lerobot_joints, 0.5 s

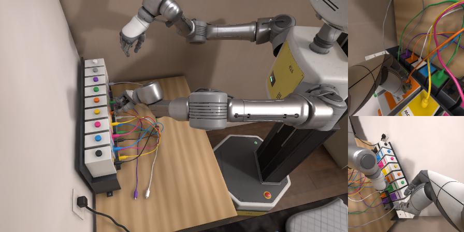R joints 71 25 -26 94 47 -100 5, 738 -76 385, 19 -18 -97, 71 71 1, 12, tips 15 31 134, 16 71 136, 7 47 80, -11 43 71. L joints 98 34 -123 87 23 -31 29, 816 62 159, 76 39 -52, -23 91 34, 0, tips 17 -39 133, 18 -62 136, 7 -49 68, -11 -46 60. Torso joints 643. Base. Camera 568 691 966, -2 -61 -79, -100 -3 4
{"right_j1.pos": 71.4, "right_j2.pos": 25.2, "right_j3.pos": -25.8, "right_j4.pos": 93.9, "right_j5.pos": 47.4, "right_j6.pos": -99.9, "right_j7.pos": 5.3, "right_grip.pos": 12, "right_thumb_x.pos": 15.3, "right_thumb_y.pos": 30.7, "right_thumb_z.pos": 133.9, "right_index_x.pos": 16.1, "right_index_y.pos": 70.9, "right_index_z.pos": 135.8, "right_middle_x.pos": 6.6, "right_middle_y.pos": 46.9, "right_middle_z.pos": 79.8, "right_ring_x.pos": -10.7, "right_ring_y.pos": 43.4, "right_ring_z.pos": 70.8, "left_j1.pos": 98.3, "left_j2.pos": 34.5, "left_j3.pos": -123.3, "left_j4.pos": 86.9, "left_j5.pos": 23.1, "left_j6.pos": -30.6, "left_j7.pos": 28.8, "left_grip.pos": 0, "left_thumb_x.pos": 16.7, "left_thumb_y.pos": -39.0, "left_thumb_z.pos": 133.3, "left_index_x.pos": 18.0, "left_index_y.pos": -61.6, "left_index_z.pos": 135.7, "left_middle_x.pos": 7.1, "left_middle_y.pos": -48.7, "left_middle_z.pos": 68.0, "left_ring_x.pos": -10.8, "left_ring_y.pos": -46.3, "left_ring_z.pos": 60.0, "t1.pos": 643.2, "forward.pos": 0.0, "left.pos": 0.0, "turn_left.pos": 0.0}

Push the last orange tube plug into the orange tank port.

{"right_j1.pos": 71.4, "right_j2.pos": 25.2, "right_j3.pos": -25.8, "right_j4.pos": 93.9, "right_j5.pos": 47.3, "right_j6.pos": -99.9, "right_j7.pos": 5.3, "right_grip.pos": 12, "right_thumb_x.pos": 15.2, "right_thumb_y.pos": 30.2, "right_thumb_z.pos": 134.1, "right_index_x.pos": 15.9, "right_index_y.pos": 70.5, "right_index_z.pos": 135.7, "right_middle_x.pos": 6.2, "right_middle_y.pos": 47.1, "right_middle_z.pos": 79.5, "right_ring_x.pos": -10.7, "right_ring_y.pos": 43.0, "right_ring_z.pos": 70.7, "left_j1.pos": 97.9, "left_j2.pos": 34.6, "left_j3.pos": -123.3, "left_j4.pos": 86.4, "left_j5.pos": 22.8, "left_j6.pos": -30.9, "left_j7.pos": 28.8, "left_grip.pos": 0, "left_thumb_x.pos": 20.6, "left_thumb_y.pos": -71.6, "left_thumb_z.pos": 117.5, "left_index_x.pos": 24.2, "left_index_y.pos": -26.3, "left_index_z.pos": 116.6, "left_middle_x.pos": 7.1, "left_middle_y.pos": -48.7, "left_middle_z.pos": 68.1, "left_ring_x.pos": -10.8, "left_ring_y.pos": -46.4, "left_ring_z.pos": 59.9, "t1.pos": 643.3, "forward.pos": 0.0, "left.pos": 0.0, "turn_left.pos": 0.0}
